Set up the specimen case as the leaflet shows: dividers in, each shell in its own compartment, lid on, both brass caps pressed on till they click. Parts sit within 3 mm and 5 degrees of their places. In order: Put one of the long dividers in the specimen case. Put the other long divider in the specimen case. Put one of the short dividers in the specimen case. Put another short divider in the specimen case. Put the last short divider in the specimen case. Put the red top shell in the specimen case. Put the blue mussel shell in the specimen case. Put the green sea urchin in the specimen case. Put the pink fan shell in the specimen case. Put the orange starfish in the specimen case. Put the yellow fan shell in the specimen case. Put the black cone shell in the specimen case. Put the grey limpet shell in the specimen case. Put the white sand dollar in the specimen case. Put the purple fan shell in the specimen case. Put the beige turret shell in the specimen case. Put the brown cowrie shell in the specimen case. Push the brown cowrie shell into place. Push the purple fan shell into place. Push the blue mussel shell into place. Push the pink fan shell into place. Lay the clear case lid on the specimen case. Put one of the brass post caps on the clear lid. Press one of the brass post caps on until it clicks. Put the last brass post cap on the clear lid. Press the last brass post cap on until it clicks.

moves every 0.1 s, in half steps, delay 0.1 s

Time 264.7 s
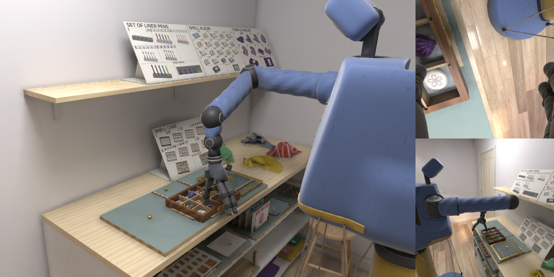C518 R517669560512598483555479419152t500408677i515590678m485590678e555550663

R491492489
R483488478
R467490460
R454496447
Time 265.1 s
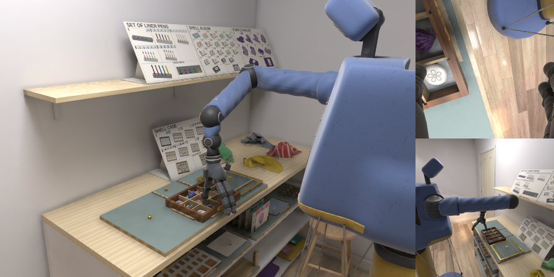C518 R514668558512598483555479419152t500408677i515590678m485590678e553549661

R458500451
R471500467
R488498483
hold
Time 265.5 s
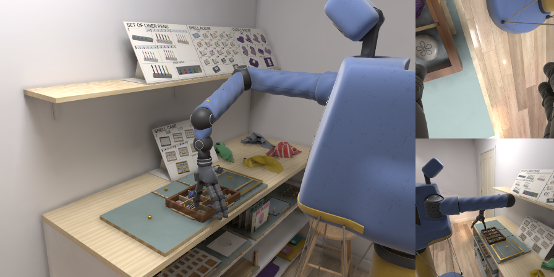C518 R506668549512598483555479419152t500408677i515590678m485590678e544550653

R501498499
hold
hold
hold
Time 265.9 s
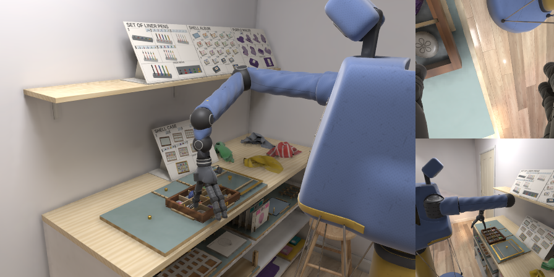C518 R506668549512598483555480419152t500408677i515590678m485590678e544551652

R509502508
R517504519
R525512529
R526522533
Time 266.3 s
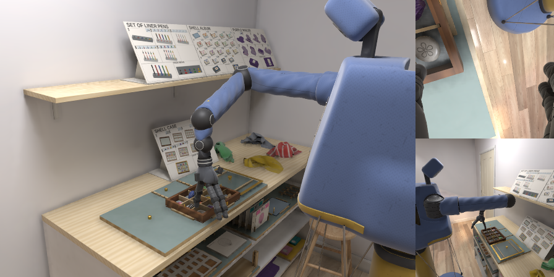C518 R507669551512598483555480419152t500408677i515590678m485590678e546551654

R516530521
R506530506
R501522496
R501512493500500500500
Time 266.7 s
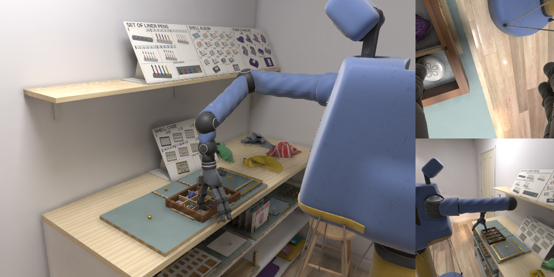C518 R511675556512598483556479419152t500408677i515590678m485590678e550555658

R501504490
R503502489t500501500
R503498491
R501492496
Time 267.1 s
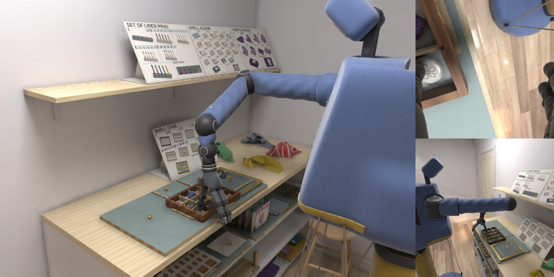C518 R511676555511598484555480419152t500406676i515590678m485590678e549556657

R501476496t500503501
R500462494
R490462482t500501500
R478472468t500499500
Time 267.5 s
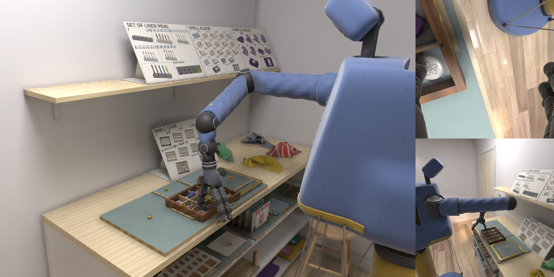C518 R511672554511598483555480419152t500409677i515590678m485590678e550554658

R475486462t500499500
R480496469
R490498482
hold
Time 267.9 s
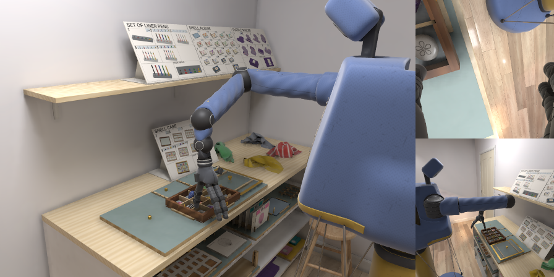C518 R506669548512598483555479419152t500408677i515590678m485590678e544553652

hold
hold
R499498510
R498498526
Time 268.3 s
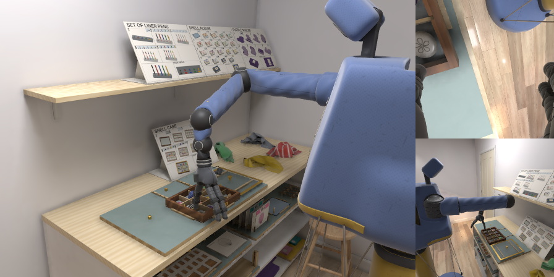C518 R506669548512598483555479419152t500408677i515590678m485590678e544553652

R495498551
R494498572
R493498582
R493500579
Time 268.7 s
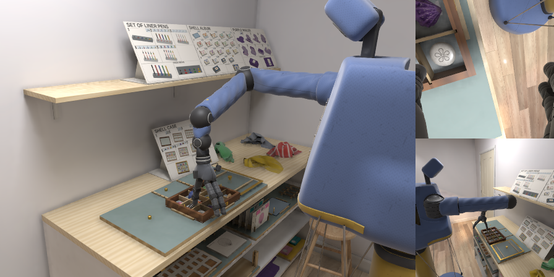C518 R505669558512598483555479419152t500408677i515590678m485590678e550552658

R494504555
R496508530
R499506510
hold
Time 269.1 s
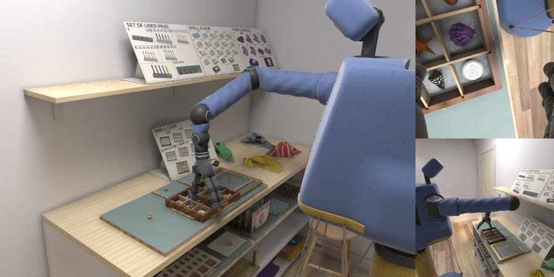C518 R504670571512598482555479420152t500408677i515590678m485590678e557551664

hold
R511500508
R520506519
R523518525
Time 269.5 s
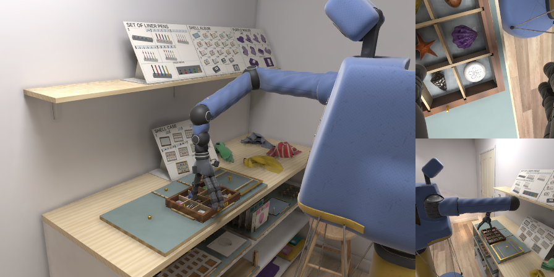C518 R504670572512598483555479419152t500408677i515590678m485590678e559551665

R522526524
R513524512
R504514501
R503504494500496500500
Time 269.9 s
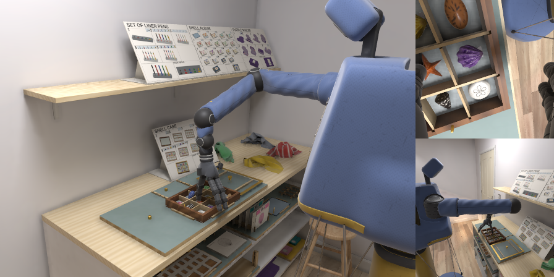C518 R508675577512598483556479420152t500408677i515590678m485590678e563554669

R504498493500494500500
R503492494
R500486494500498500500
R493474487
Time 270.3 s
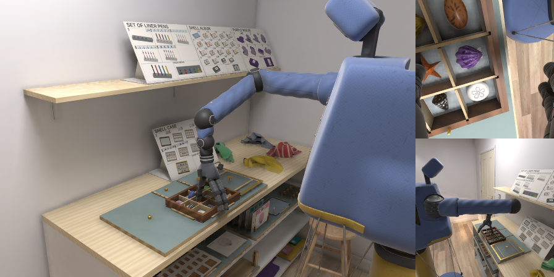C518 R509675577512598483558479421152t500407676i515590678m485590678e563554668

R485466478
R481476471
R480490469
R485498480
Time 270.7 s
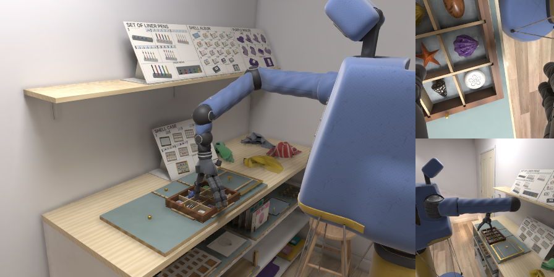C518 R506670573512598483558479421152t500408677i515590678m485590678e559552666

hold
R503498497
hold
hold
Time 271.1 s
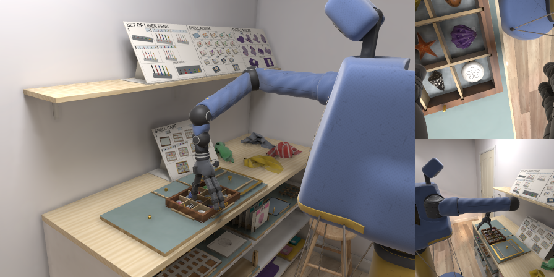C518 R504670571512598483558479421152t500408677i515590678m485590678e557552664

hold
R494486500500504500500
R485478507500510500500
R458482523500528500500
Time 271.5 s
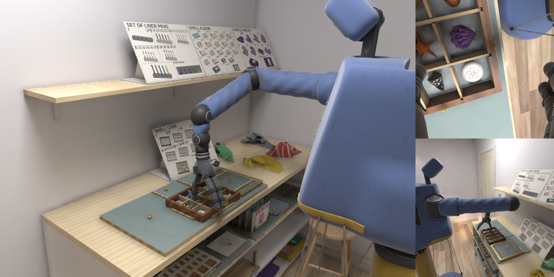C518 R504669571512598483557479420152t500408677i515590678m485590678e558552665

R433492538500548500500
R420496548500556500500
R424500547500554500500e510510507
R444504532500540500500e503512503
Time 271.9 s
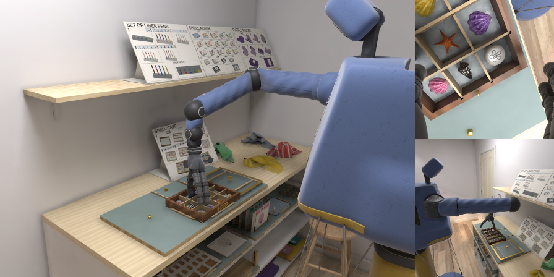C518 R491667579507598480531479407152t500408677i515590678m485590678e560553666

R468508516501522501500e500514500
R489506506501510501500
R497498500
hold
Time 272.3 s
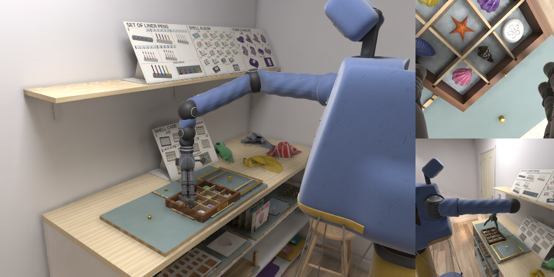C518 R483669584503598479511479403152t500408677i515590678m485590678e560555666

hold
R499496501501510501500
R495494509500526500500
R490494519500548500500
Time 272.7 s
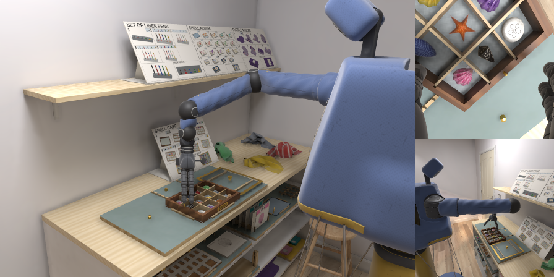C518 R483669584502598480508479402152t500408677i515590678m485590678e561555667

R486496526500566500500
R484496529499574501500e534522522
R484498529499572501500e531520519
R486500520501556501500e521518512
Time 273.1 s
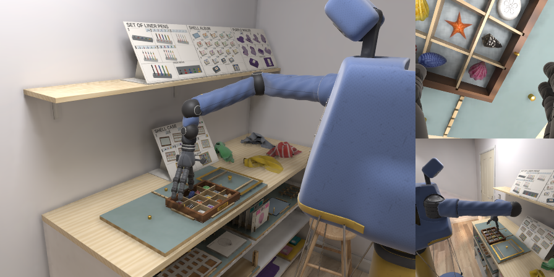C518 R479669590493598480465479409152t500408677i515590678m485590678e567559671

R492500511501536501500e513514507
R496498504501516501500e507506504
hold
R500498497500500500500
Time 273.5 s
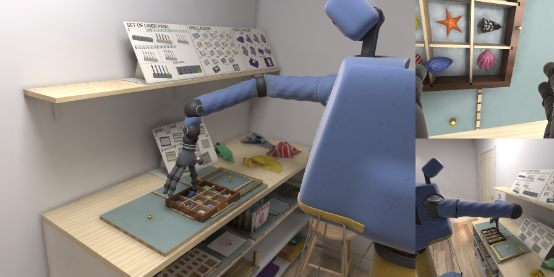C518 R477669593487598484440479423152t500408677i515590678m485590678e569561673

hold
hold
R501502496
R500506494
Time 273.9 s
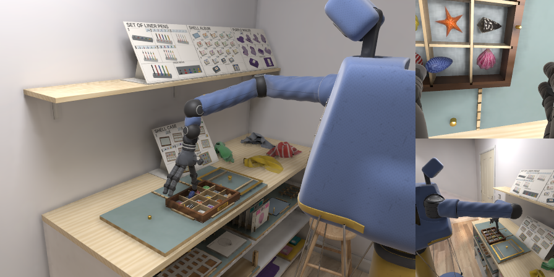C518 R477669593487598484440479423152t500408677i515590678m485590678e569561673

R497506494
R496504493
R496504490
R497506489
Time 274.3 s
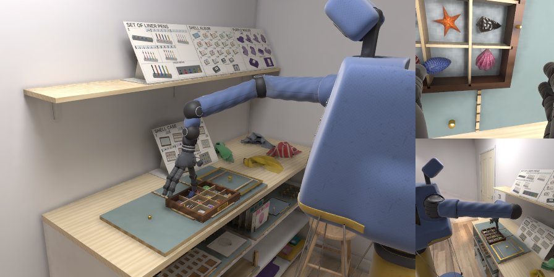C518 R476671593487598484440479423152t500408677i515590678m485590678e569562672

R497504489
R494500489
R491498486
R491498486
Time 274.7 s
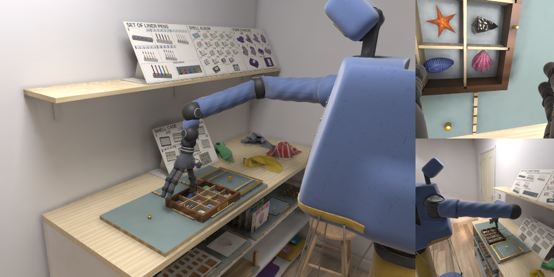C518 R475672591487598484440479423152t500407676i515590678m485590678e567563671

R491498486
R493498487
hold
hold
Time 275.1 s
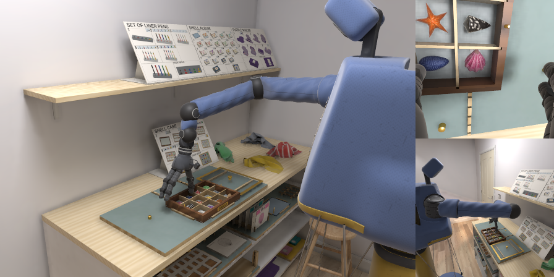C518 R473672589487598484440479423152t500408677i515590678m485590678e564564669

hold
R499508496
R496520496
R497520497
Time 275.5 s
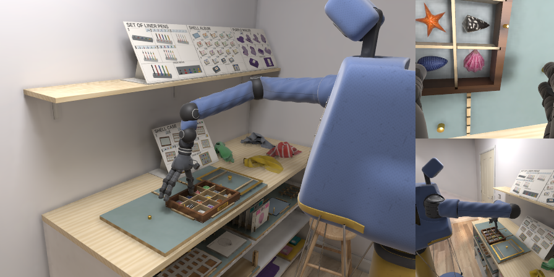C518 R473673588487598484440479423152t500408677i515590678m485590678e564564669

R499512499500504500500
R494506500500512500500
R489502503500520500500
R486502503499524501500
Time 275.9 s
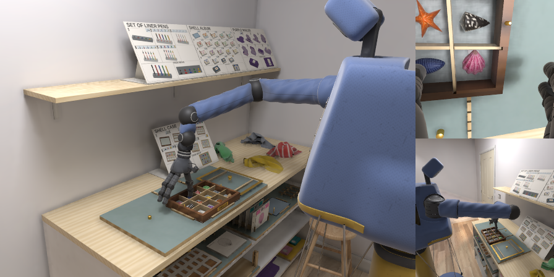C518 R472676589487598484437480425152t500407676i515590678m485590678e563567668

R487500502499524501500
R493498499499516501500t500502501
R497496497t500503501
R500486497
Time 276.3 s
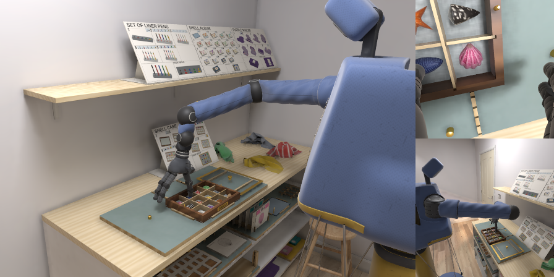C518 R469676590485598487426480435152t500406676i515590678m485590678e563568667

R499476499t500503501
R489466503t500501500
R479464507t500499500
R472474512
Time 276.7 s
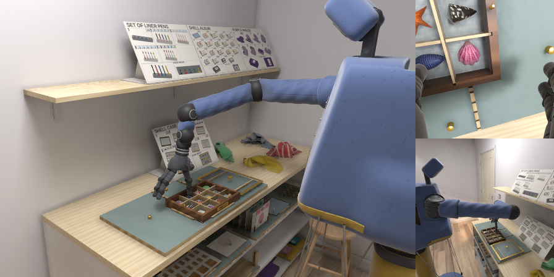C518 R468672590484598486426479436152t500409677i515590678m485590678e563566668

R473488510
R483496506
R494498500
hold
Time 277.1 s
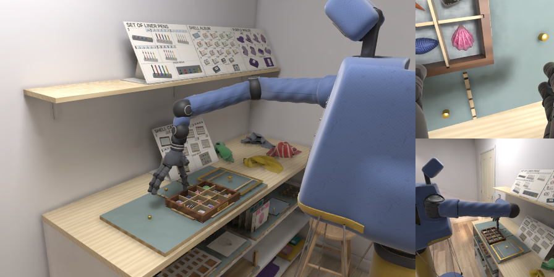C518 R463669593485598486426479436152t500408677i515590678m485590678e561564666

hold
R501498501501514501500
R503500508500530500500
R506500517500554500500
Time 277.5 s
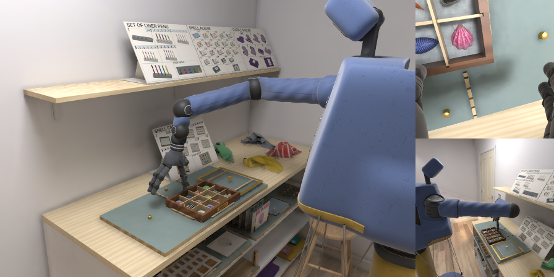C518 R463669593484598487424479439152t500408677i515590678m485590678e562565667

R508502524500574500500e513518507
R509502528500586500500e504512501
R508502532500590500500
R506502531500592500500
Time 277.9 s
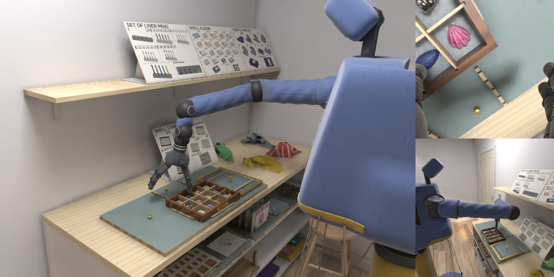C518 R464670599480598496404479484152t500408677i515590678m485590678e564567668

R508506530501588499500e483508486
R505518521501564499500e480492486
R502528510503536500500e483488489
R501530501501516501500e489490492
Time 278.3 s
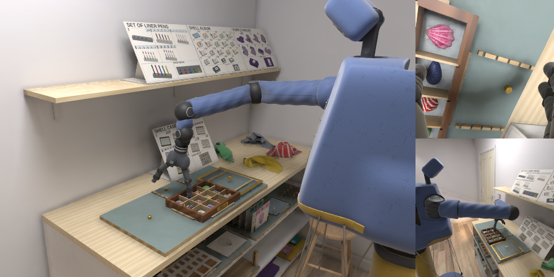C518 R465672606481598508411480542152t500408677i515590678m485590678e561568666

R503524500e493488496
R503514503500502500500e496488499
R503506506500506500500e496488499
R502498510500512500500e497486500
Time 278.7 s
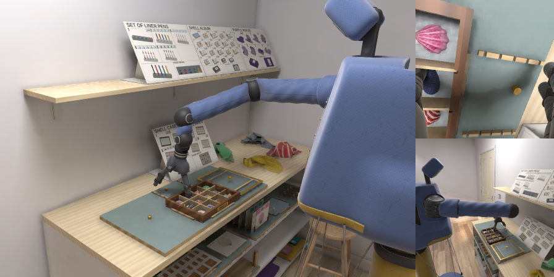C518 R466678607482598510415479548152t500408677i515590678m485590678e559565665

R504498513500514500500e501496501
R503496508500510500500e503502503
R501494504500506500500e500502500
R501490501e500500500
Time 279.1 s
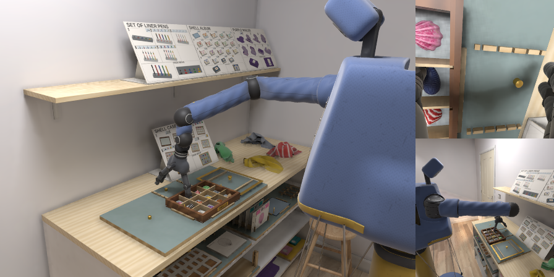C518 R466678610483598511420479556152t500408677i515590678m485590678e559563665

R500482500e500496500
R501468499
R503454503e503460506
R510462524e512448511
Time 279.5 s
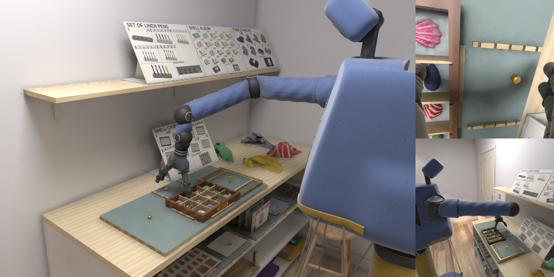C518 R466675610483598512420479557152t500408677i515590678m485590678e560561666

R519482543e527466521
R521496548e533490523
R516498535
R509496517
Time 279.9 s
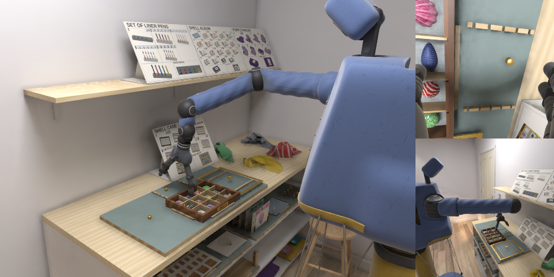C518 R469670618483598512420479557152t500408677i515590678m485590678e565553670

hold
R500498497
hold
hold
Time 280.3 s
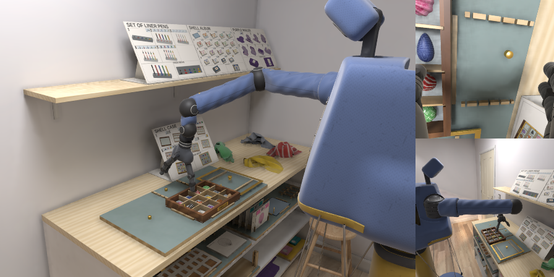C518 R470670620483598512420479557152t500408677i515590678m485590678e566553671

hold
R497494489500496500500
R490492476500492500500
R479492455503484500500
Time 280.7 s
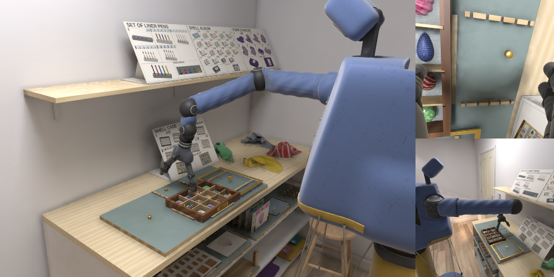C518 R470670620483598511419480556152t500408677i515590678m485590678e566553671

R469496437503476500500
R462496424500472500500
R462498422500470500500
R463496426500470500500e457502467
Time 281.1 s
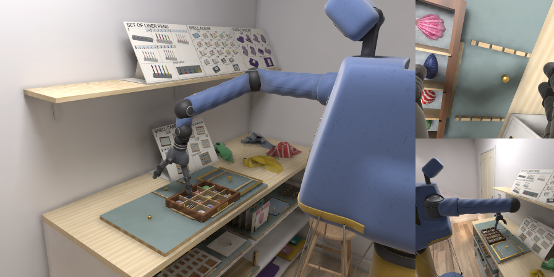C518 R464669608482598509412479542152t500408677i515590678m485590678e558554665

R468498433500472500500e463500470
R476502452499480501500e473504479
R488504472499490501500e488508489
R498508487500496500500
